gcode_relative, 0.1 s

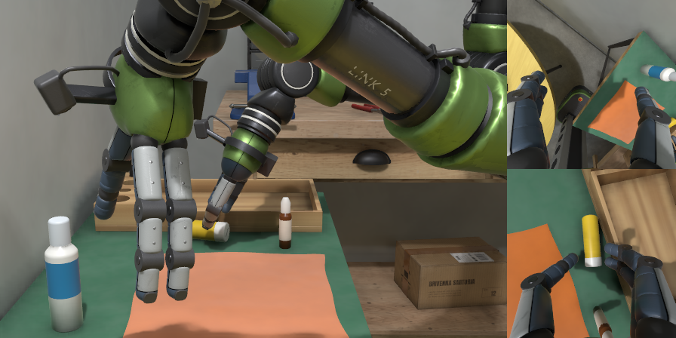R 511 -60 54, 44 -26 -86, -13 -96 23, 38, tips 0 -28 145, 12 27 147, -12 27 147. L 491 381 176, 18 1 -98, 59 -80 10, 126, tips 0 75 145, 12 -74 147, -12 -74 147. Base. Camera 330 826 352, 13 -96 -25, -99 -14 0

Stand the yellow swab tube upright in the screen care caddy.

T1 G91 G1 X0.1 Y-1.3 Z-6.2 A0.0 B0.0 C0.0 S38.5
